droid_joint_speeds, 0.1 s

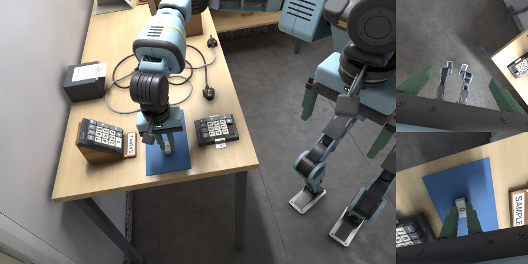R joints -42 130 60 87 101 -73 -20, 570 -355 31, 0 0 -100, 80 -61 0, 16. L joints 150 15 -88 96 -63 96 -97, 432 13 270, 0 0 -100, 0 -100 0, 110. Torso joints 326. Base. Camera 787 105 663, -37 -52 -77, -73 68 -10

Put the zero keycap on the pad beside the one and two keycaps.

[0.35, -0.21, -0.03, 0.67, -0.03, -0.17, 0.44, 1.00, 0.00, 0.00, 0.00, 0.00, 0.00, 0.00, 0.00, 0.00, 0.000, 0.000, 0.000, 0.00]
